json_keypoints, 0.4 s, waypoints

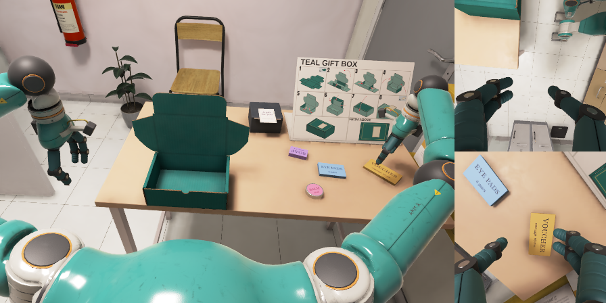R 594 -538 90, 3 10 -99, 78 -63 -4, 71, tips 0 -44 146, 12 43 147, -12 43 146. L 356 321 182, -1 0 -100, -100 -4 1, 54, tips 0 36 146, 12 -35 147, -12 -35 147. Base. Camera -104 -53 667, 75 2 -66, 5 -100 4
{"right": {"points": [591.0, -550.0, 209.4, 558.8, -509.5, 92.0, 629.3, -566.3, 88.0], "thumb": [0.0, -44.4, 145.6], "index": [11.5, 43.3, 146.5], "middle": [-11.5, 43.3, 146.2]}, "left": {"points": [356.7, 320.9, 302.4, 318.9, 319.4, 182.6, 392.9, 322.7, 182.2], "thumb": [0.0, 36.3, 145.7], "index": [11.5, -34.6, 146.7], "middle": [-11.5, -35.0, 146.9]}, "base": [0.0, 0.0, 0.000]}

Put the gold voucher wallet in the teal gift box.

{"right": {"points": [595.5, -565.3, 201.8, 564.5, -536.0, 80.7, 630.2, -599.0, 82.9], "thumb": [0.0, -44.7, 145.6], "index": [11.5, 43.6, 146.5], "middle": [-11.5, 43.7, 146.2]}, "left": {"points": [357.0, 320.8, 302.0, 319.3, 319.2, 182.3, 392.9, 322.4, 181.7], "thumb": [0.0, 36.4, 145.6], "index": [11.5, -34.9, 146.7], "middle": [-11.5, -35.2, 147.2]}}
